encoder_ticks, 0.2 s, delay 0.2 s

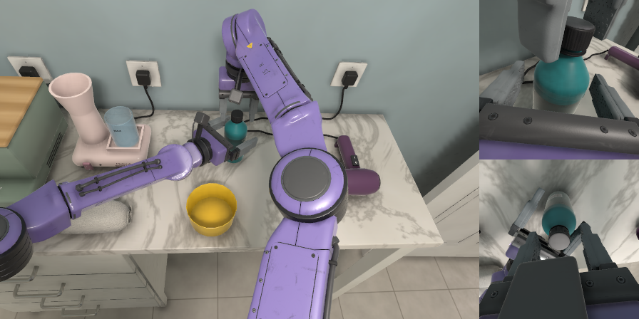R joints 109 24 64 43 79 111 160, 664 -274 168, 0 0 -100, 0 -100 0, 60. L joints 79 -21 75 32 -25 7 116, 672 -283 96, 65 -73 -20, -75 -66 0, 94. Torso joints 726. Camera 149 -215 678, 59 -9 -80, -5 -100 8
3288,2319,2781,2542,2942,3310,3868,60,2942,1809,2903,2415,1760,2133,3370,94,726

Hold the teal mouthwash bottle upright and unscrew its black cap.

3292,2325,2781,2556,2938,3305,3878,20,2941,1807,2905,2413,1759,2133,3369,54,726
